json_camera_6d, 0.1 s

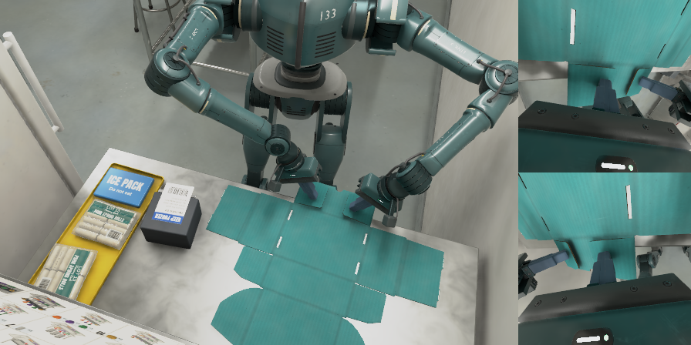R 145 58 1177, 48 66 58, -80 6 59, 0. L 253 89 1149, -46 37 81, -81 -54 -22, 0. Base. Camera 1005, -1 -60 -80
{"right": {"position": [0.145, 0.058, 1.177], "rotation": [-0.352, 0.750, -0.560, -0.804, 0.064, 0.591], "gripper": 0.000}, "left": {"position": [0.253, 0.089, 1.149], "rotation": [-0.357, 0.757, -0.547, -0.814, -0.540, -0.216], "gripper": 0.000}, "base": [0.000, 0.000, 0.000]}

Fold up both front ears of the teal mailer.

{"right": {"position": [0.145, 0.058, 1.177], "rotation": [-0.352, 0.749, -0.561, -0.805, 0.063, 0.590], "gripper": 0.000}, "left": {"position": [0.254, 0.090, 1.149], "rotation": [-0.358, 0.757, -0.546, -0.814, -0.540, -0.215], "gripper": 0.000}, "base": [0.000, 0.000, 0.000]}
